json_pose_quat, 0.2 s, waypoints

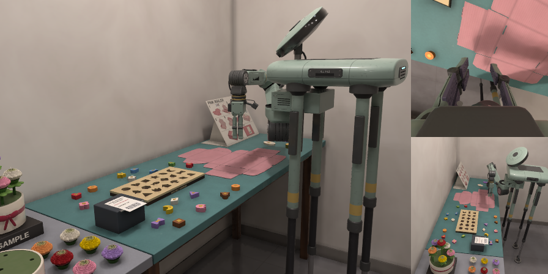R 387 84 987, 0 -2 -100, 33 -94 2, 46. Base. Camera -411 1501 1331, 56 -80 -22, -82 -56 -2
{"arm": {"position": [0.387, 0.084, 0.987], "rotation": [0.008, 0.986, 0.167, 0.001], "gripper": 0.046}, "base": [0.000, 0.000, 0.000]}

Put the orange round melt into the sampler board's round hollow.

{"arm": {"position": [0.363, 0.144, 0.956], "rotation": [-0.001, 0.982, 0.188, 0.001]}}
